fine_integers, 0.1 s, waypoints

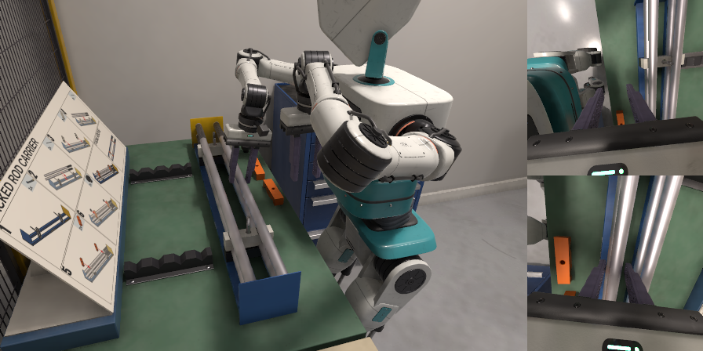R 392 -116 95, 18 1 -98, 98 5 18, 39. L 265 94 221, 0 0 -100, 100 8 0, 48. Base. Camera 544 814 670, -20 -83 -51, -97 23 2
39204,-11639,9489,20725,21879,1941,3947,26468,9447,22076,21242,23117,-21,4756,0,0,0

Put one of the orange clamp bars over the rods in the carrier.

38891,-11847,10728,20629,21886,1941,3947,26555,8374,21475,21159,23257,-6,4756,13,-22,7
